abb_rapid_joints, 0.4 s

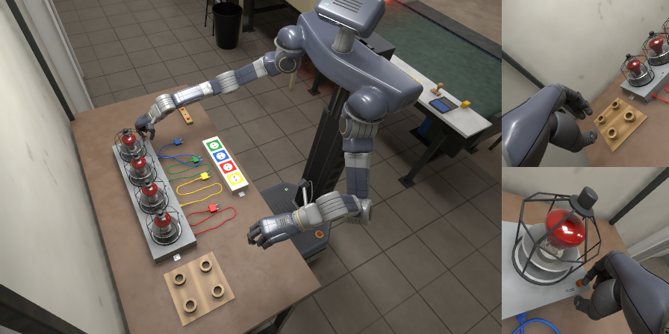R joints 36 56 -58 50 16 -64 53, 661 -397 74, 1 -1 -100, 75 -67 1, 11, tips 15 28 124, 15 64 125, 7 43 74, -10 40 66, -21 39 60. L joints 67 43 -39 103 59 -80 -19, 515 353 278, 33 -10 -94, -90 27 -34, 25, tips 15 -27 125, 24 -66 125, 6 -67 125, -10 -40 66, -21 -39 59. Torso joints 626. Base. Camera 778 667 1117, -34 -52 -78, -87 48 6
T_ROB_R: MoveAbsJ [36.4,56.5,-58.4,49.8,15.8,-63.9,53.2], vmax, fine, tool0;
T_ROB_R: g_MoveTo 10.6;
T_ROB_R: Set_thumb [15.4,27.9,124.1];
T_ROB_R: Set_index [15.2,63.7,124.6];
T_ROB_R: Set_middle [6.6,43.4,73.8];
T_ROB_R: Set_ring [-10.1,40.2,66.0];
T_ROB_R: Set_little [-21.3,38.5,59.6];
T_ROB_L: MoveAbsJ [66.8,43.1,-38.6,103.3,58.8,-80.4,-19.4], vmax, fine, tool0;
T_ROB_L: g_MoveTo 24.9;
T_ROB_L: Set_thumb [15.1,-26.5,124.9];
T_ROB_L: Set_index [23.8,-66.1,125.2];
T_ROB_L: Set_middle [5.9,-66.8,125.3];
T_ROB_L: Set_ring [-9.8,-40.2,65.8];
T_ROB_L: Set_little [-21.2,-38.6,59.2];
Set_torso [625.5];
Set_base [0.0,0.0,0.0];

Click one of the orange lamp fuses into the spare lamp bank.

T_ROB_R: MoveAbsJ [38.8,57.9,-57.9,54.2,17.5,-70.1,48.5], vmax, fine, tool0;
T_ROB_R: g_MoveTo 14.7;
T_ROB_R: Set_thumb [15.5,26.8,124.1];
T_ROB_R: Set_index [14.2,70.5,126.6];
T_ROB_R: Set_middle [6.5,43.3,73.9];
T_ROB_R: Set_ring [-10.2,40.6,65.8];
T_ROB_R: Set_little [-20.7,38.4,58.9];
T_ROB_L: MoveAbsJ [67.1,43.1,-38.4,103.8,59.0,-80.7,-19.3], vmax, fine, tool0;
T_ROB_L: g_MoveTo 25.2;
T_ROB_L: Set_thumb [15.0,-26.8,124.8];
T_ROB_L: Set_index [23.8,-66.1,125.1];
T_ROB_L: Set_middle [5.9,-66.7,125.4];
T_ROB_L: Set_ring [-9.9,-40.3,65.1];
T_ROB_L: Set_little [-20.5,-38.7,58.7];
Set_base [0.1,-0.1,0.0];
